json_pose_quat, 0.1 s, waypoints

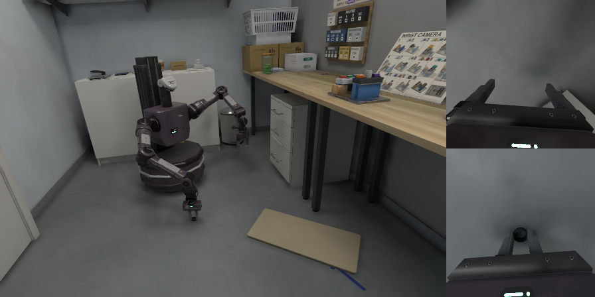R 516 -273 18, 0 0 -100, -81 -59 0, 27. L 410 422 245, 0 0 -100, 0 100 0, 110. Base. Camera 1533 -1106 1027, -61 69 -39, 77 64 -6
{"right": {"position": [0.516, -0.273, 0.018], "rotation": [0.002, -0.891, 0.453, -0.001], "gripper": 0.027}, "left": {"position": [0.410, 0.422, 0.245], "rotation": [0.001, 0.000, -1.000, 0.001], "gripper": 0.110}, "base": [0.000, 0.000, 0.000]}

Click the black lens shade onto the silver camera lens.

{"right": {"position": [0.517, -0.273, 0.081], "rotation": [0.002, -0.891, 0.454, -0.001], "gripper": 0.021}, "left": {"position": [0.409, 0.422, 0.245]}}
